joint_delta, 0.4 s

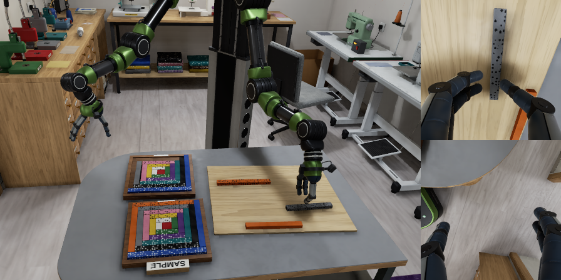R joints -9 46 39 14 -110 22, 685 -98 97, 20 2 -98, 96 -22 19, 126, tips 0 -75 146, 12 74 147, -12 74 147. L joints 63 19 77 12 -59 161, 354 717 63, -1 -2 -100, 68 73 -2, 25, tips 0 22 146, 12 -21 147, -12 -20 147. Torso joints 732. Base. Camera 1271 1047 828, -65 -55 -52, -67 75 4

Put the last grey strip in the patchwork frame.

R500500499500500500500 L518516466494530507501t500500500i500500500m500500500 B500500500
